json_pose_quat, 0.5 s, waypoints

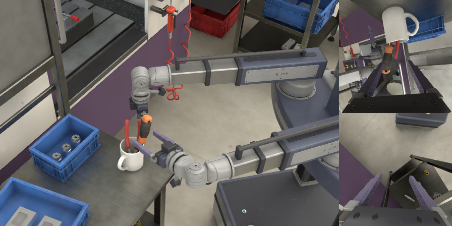R 649 -207 766, 0 0 -100, 0 100 0, 80. L 673 35 955, 44 -87 -21, 90 43 9, 70. Camera 852 1006 2067, -18 -68 -71, -97 22 3
{"right": {"position": [0.649, -0.207, 0.766], "rotation": [0.001, 0.000, -1.000, 0.000], "gripper": 0.080}, "left": {"position": [0.673, 0.035, 0.955], "rotation": [0.551, 0.438, 0.642, -0.304], "gripper": 0.070}}

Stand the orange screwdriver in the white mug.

{"right": {"position": [0.649, -0.208, 0.766]}, "left": {"position": [0.642, 0.100, 0.955], "rotation": [0.551, 0.439, 0.642, -0.304]}}
